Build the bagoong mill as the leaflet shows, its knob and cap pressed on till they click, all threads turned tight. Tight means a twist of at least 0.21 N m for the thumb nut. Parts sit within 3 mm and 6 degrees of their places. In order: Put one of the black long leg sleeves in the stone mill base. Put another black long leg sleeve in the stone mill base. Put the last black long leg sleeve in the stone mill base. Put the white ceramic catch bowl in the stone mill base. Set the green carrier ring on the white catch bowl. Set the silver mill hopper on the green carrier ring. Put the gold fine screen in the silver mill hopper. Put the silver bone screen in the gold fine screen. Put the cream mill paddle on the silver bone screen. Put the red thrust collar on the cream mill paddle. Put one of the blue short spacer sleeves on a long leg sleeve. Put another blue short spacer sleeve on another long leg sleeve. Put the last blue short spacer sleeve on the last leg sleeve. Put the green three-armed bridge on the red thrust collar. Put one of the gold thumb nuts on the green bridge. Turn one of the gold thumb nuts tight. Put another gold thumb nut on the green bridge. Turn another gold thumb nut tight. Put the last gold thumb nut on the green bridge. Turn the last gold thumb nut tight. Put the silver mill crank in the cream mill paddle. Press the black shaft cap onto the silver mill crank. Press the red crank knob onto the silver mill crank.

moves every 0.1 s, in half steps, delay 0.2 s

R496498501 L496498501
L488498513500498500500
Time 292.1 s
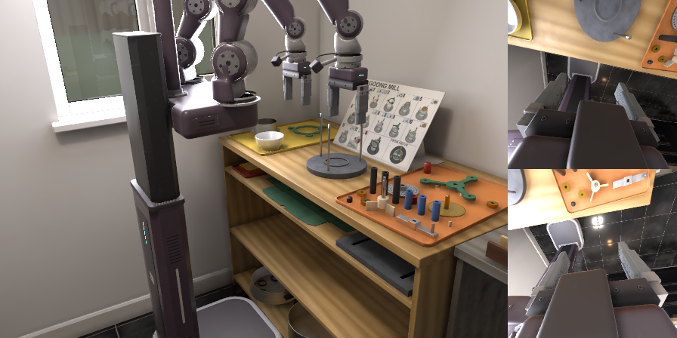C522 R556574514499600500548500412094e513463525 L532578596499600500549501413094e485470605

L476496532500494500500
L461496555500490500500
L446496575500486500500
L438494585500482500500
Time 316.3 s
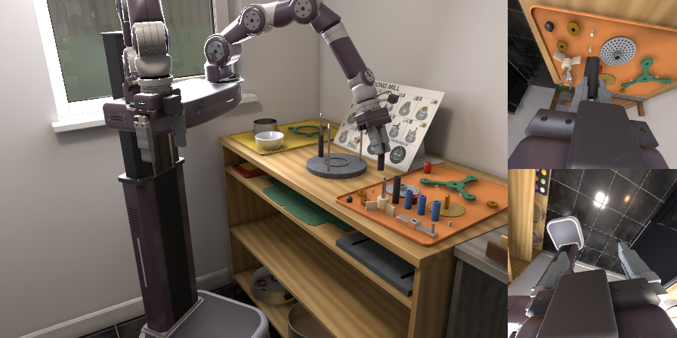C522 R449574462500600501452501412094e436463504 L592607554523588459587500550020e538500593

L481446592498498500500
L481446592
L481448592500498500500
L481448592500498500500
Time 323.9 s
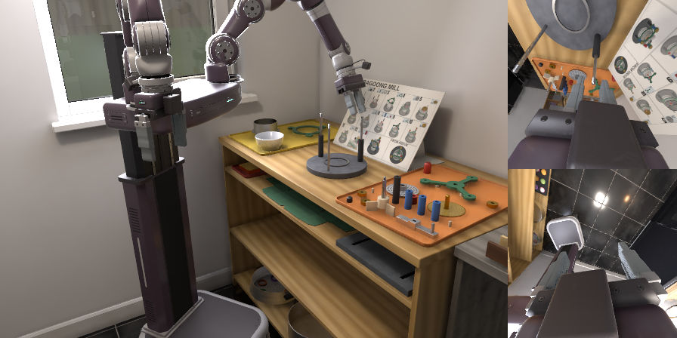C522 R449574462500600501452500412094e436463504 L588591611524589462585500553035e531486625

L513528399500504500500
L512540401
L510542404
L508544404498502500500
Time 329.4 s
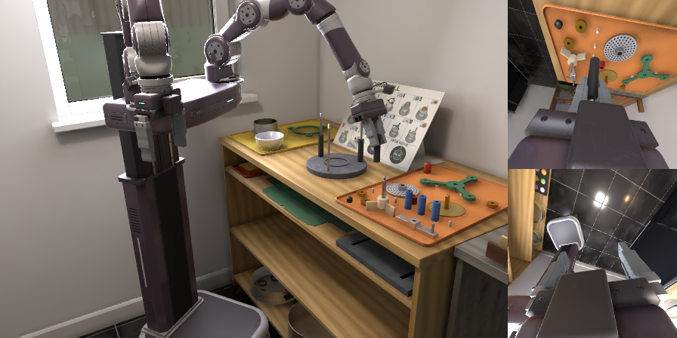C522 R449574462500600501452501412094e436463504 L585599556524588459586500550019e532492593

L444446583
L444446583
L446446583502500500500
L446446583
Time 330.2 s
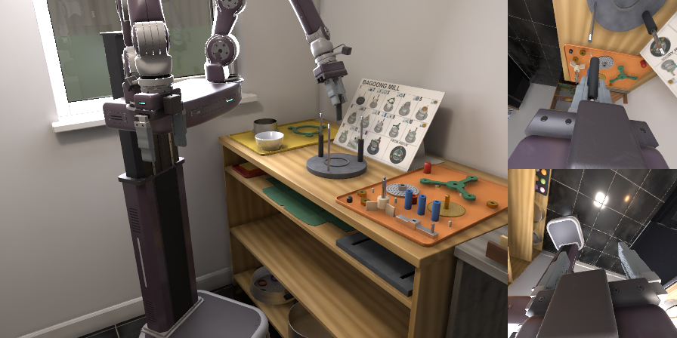C522 R449574462500600501452501412094e436463504 L562576592526588459585499552019e510468615

L492518512
L498514502
hold
hold
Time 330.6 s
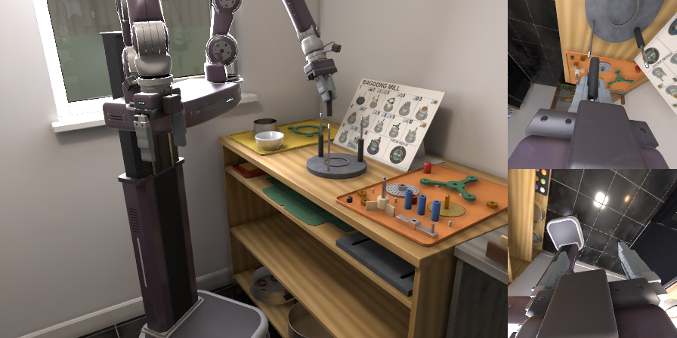C522 R449574462500600501452500412094e436463504 L560579595525588460585500552019e510469617

hold
hold
hold
hold
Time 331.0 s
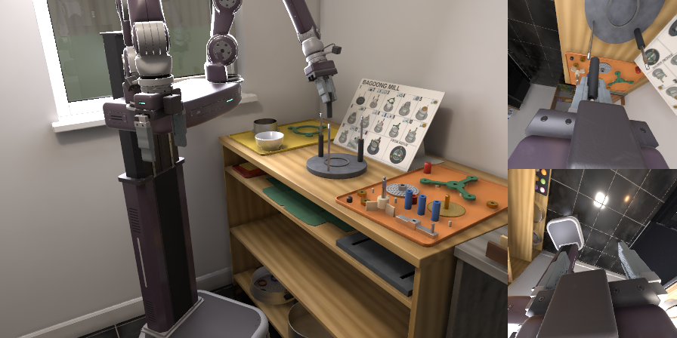C522 R449574462500600501452500412094e436463504 L560579595525588460585499552019e510469617

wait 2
L497506484
L496512470
L495514475
L495512487
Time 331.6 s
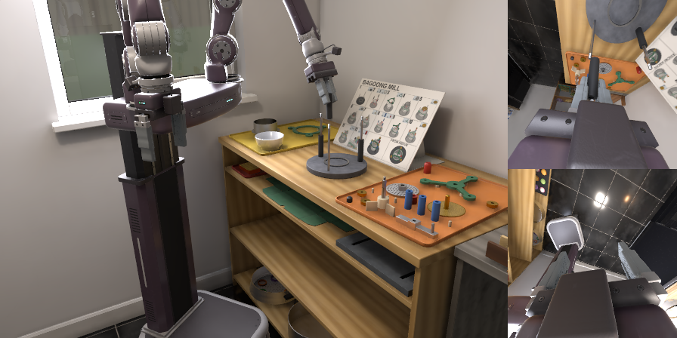C522 R449574462500600501452500412094e436463504 L559581591525588460585499552019e510470615

L497512497
L498512500
hold
hold
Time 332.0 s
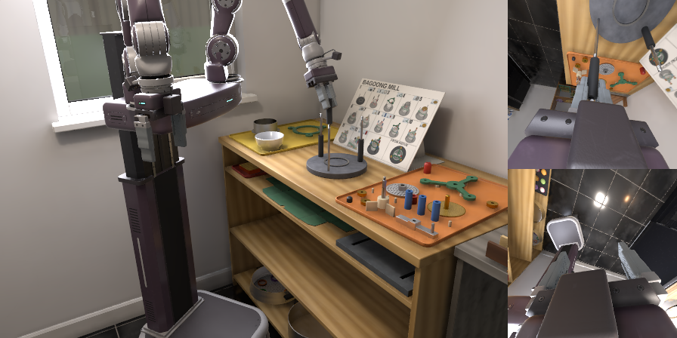C522 R449574462500600501452500412094e436463504 L559584590525588460585499552019e512472614

L498500500
L498500500
hold
L498506502
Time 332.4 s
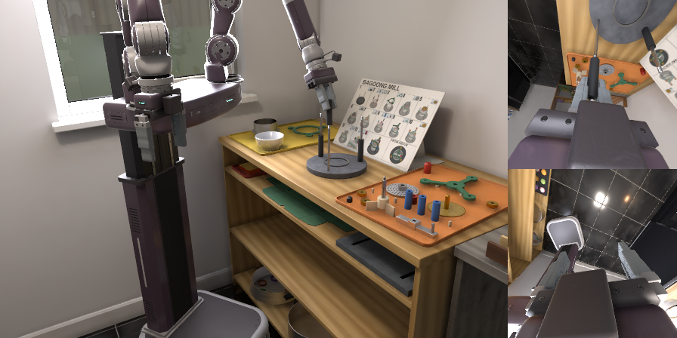C522 R449574462500600501452500412094e436463504 L559584590525588460585499552019e512472614

L497516503
L497518503
L498514502
hold
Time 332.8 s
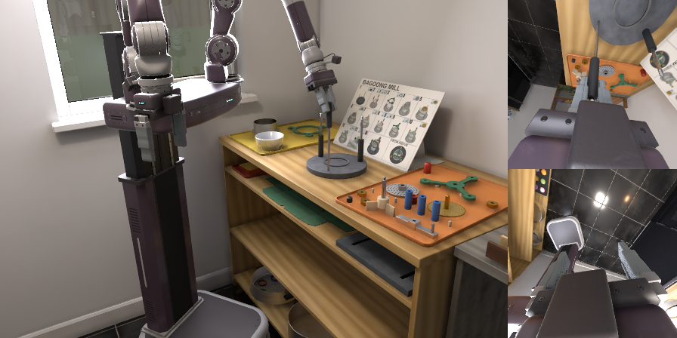C522 R449574462500600501452501412094e436463504 L559587590525588459585499552019e513475614

hold
hold
L500506500505500503500
L502518498508500507500
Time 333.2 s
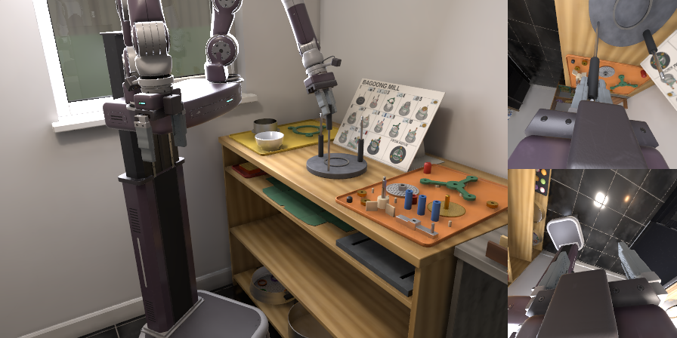C522 R449574462500600501452501412094e436463504 L559588590526588460585499552019e514475614

L502536498505500505500
L500550500
L498560500
L498566500
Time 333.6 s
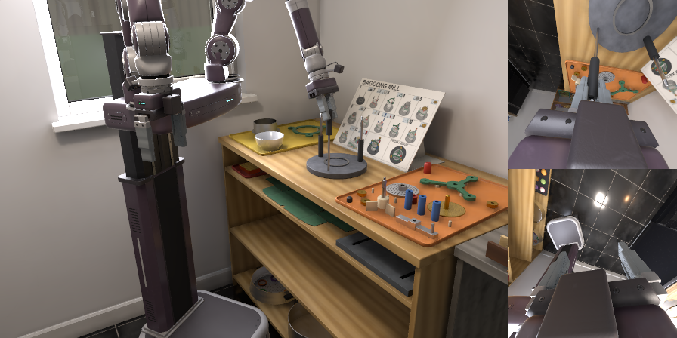C522 R449574462500600501452501412094e436463504 L560596590522590463585501552019e519480612

L498570500
L498568502
L498566502
L498562500
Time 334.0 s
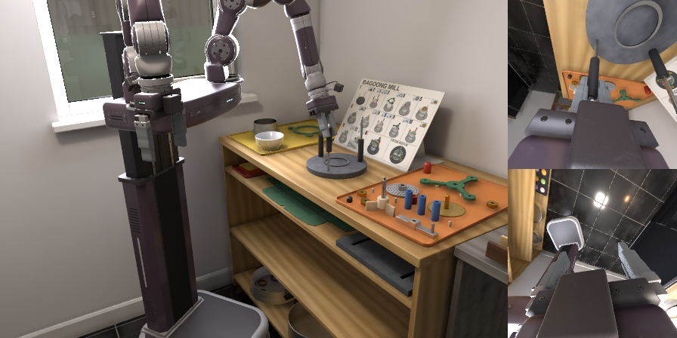C522 R449574462500600501452500412094e436463504 L560613590522590463585501552019e525494612

L498548500
L496536501
L496526501
L498516500
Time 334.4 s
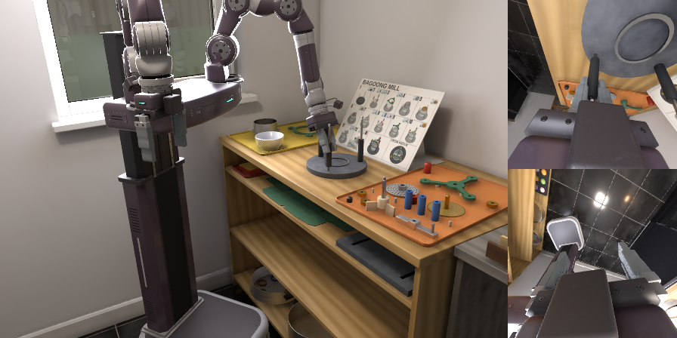C522 R449574462500600501452500412094e436463504 L560623589522590463585500552019e527505612

L498508500
hold
hold
L498498502502500500512
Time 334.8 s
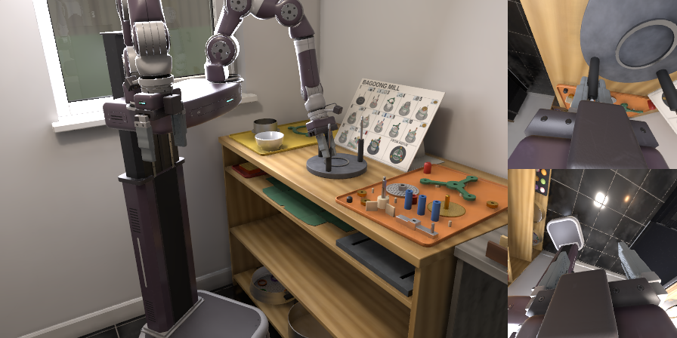C522 R449574462500600501452500412094e436463504 L560626589523590463585500552019e528507612

hold
L498498500
hold
hold
hold
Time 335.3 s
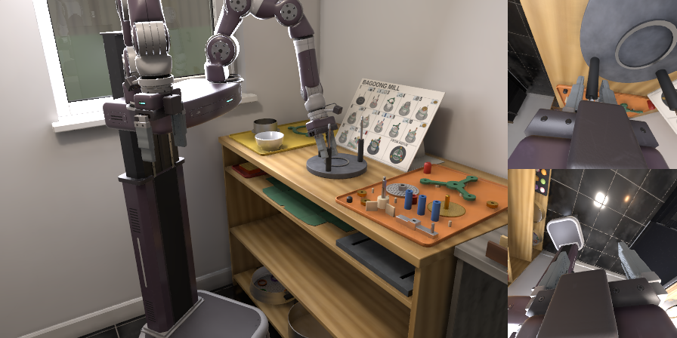C522 R449574462500600501452500412094e436463504 L559626590523590464585500552031e528507611

L494478509
L488454519
L485430524
L483412526
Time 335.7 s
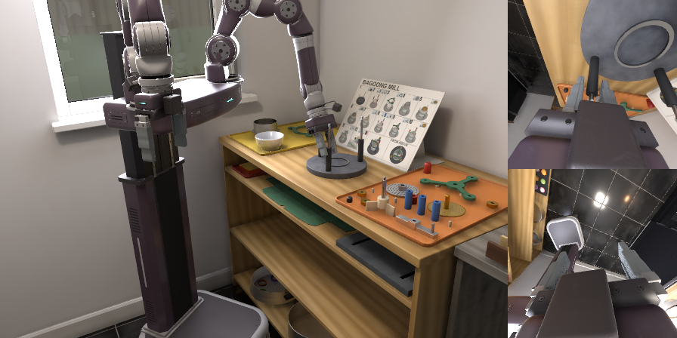C522 R449574462500600501452500412094e436463504 L558621591523590464585499552031e526502613

L486400521501500504500
L490402519502498508500
L482426541502496512500
L474454571505496513497
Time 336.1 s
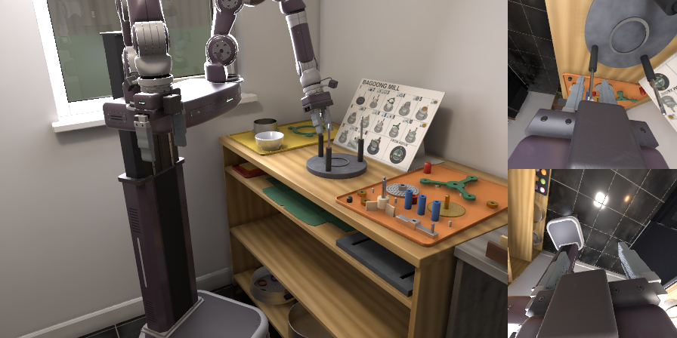C522 R449574462500600501452500412094e436463504 L555600596521591465585501553031e519483616

L466490591505496515500
L461518598505496515500
L460530602507496513500
L458530603507494513500
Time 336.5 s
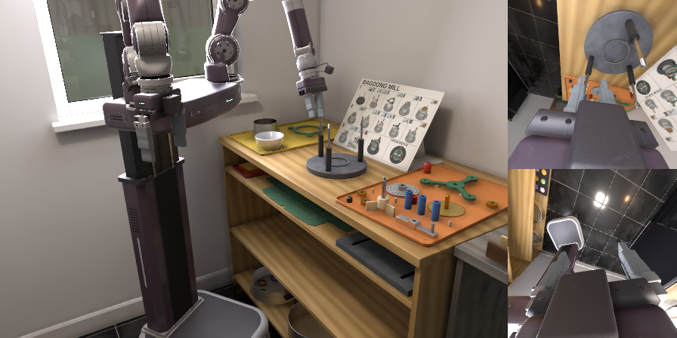C522 R449574462500600501452501412094e436463504 L548597617512594468582508556028e519477627

L458530601507494515500
L458530601509496514500
L458530603509496512500
L460530600507494513500
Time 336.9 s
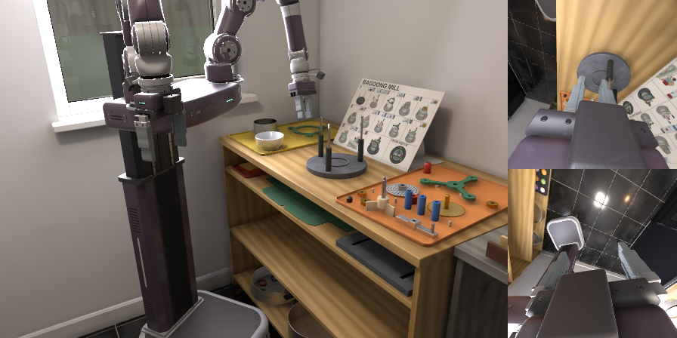C522 R449574462500600501452501412094e436463504 L539604639504596473579514559028e520482642

L460530600509494514500
L458530601509496514500
L458528601509496512500
L460528600509494512500
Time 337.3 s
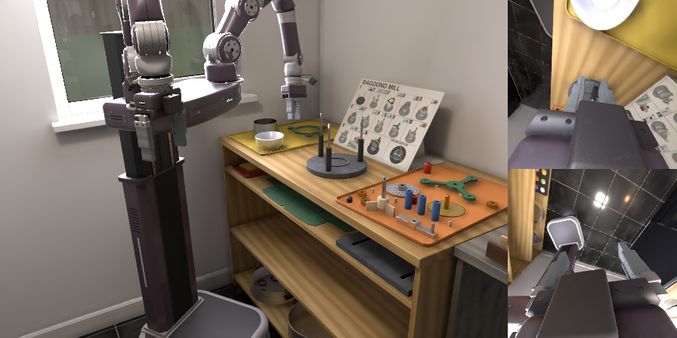C522 R449574462500600501452501412094e436463504 L532610658496597476576518562028e518488656

L460528599509494514500
L461530594509496512500
L471536574508496510500
L478540552508496509500
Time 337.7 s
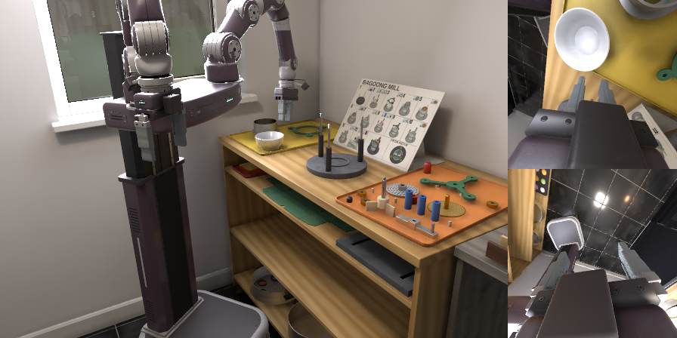C522 R449574462500600501452501412094e436463504 L523616679488597481572522566028e514497669

L487534527
L495524507505500503500
L498512500
hold
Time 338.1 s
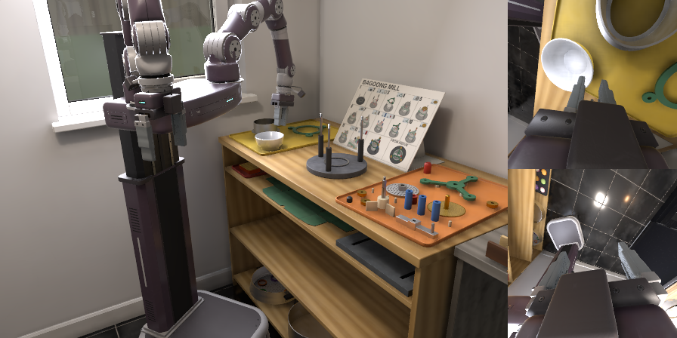C522 R449574463500600501452500412094e436463504 L521624687484597484570523568028e514504673

hold
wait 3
L500498498
L499498496
hold
